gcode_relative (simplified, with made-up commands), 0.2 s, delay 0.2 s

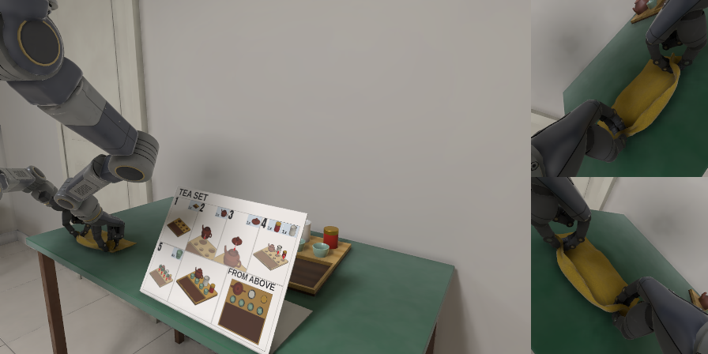R 456 88 14, 0 0 -100, 100 7 0, 0, tips 17 42 121, 23 55 123, 6 57 123, -10 40 62, -21 40 55. L 493 268 14, -1 0 -100, -87 50 1, 0, tips 16 -43 121, 23 -58 123, 6 -57 123, -10 -40 60, -21 -40 55. Base. Camera -260 -769 470, 89 39 -22, 40 -91 0

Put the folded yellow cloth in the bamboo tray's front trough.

T1 G91 G1 X0.0 Y0.0 Z0.0 A0.0 B0.0 C0.0 S1.9
T1 M100 (thumb) -1.1 -4.9 1.9
T1 M100 (index) 0.1 2.3 1.7
T1 M100 (middle) 0.3 3.5 1.4
T1 M100 (ring) 0.1 0.9 -1.2
T1 M100 (little) -0.5 1.0 -2.4
T2 G91 G1 X0.5 Y0.0 Z0.0 A0.0 B0.0 C0.0 S2.3
T2 M100 (thumb) -0.4 4.9 1.8
T2 M100 (index) 1.1 -2.5 1.1
T2 M100 (middle) 1.0 -1.3 1.4
T2 M100 (little) -0.3 -1.1 -1.4
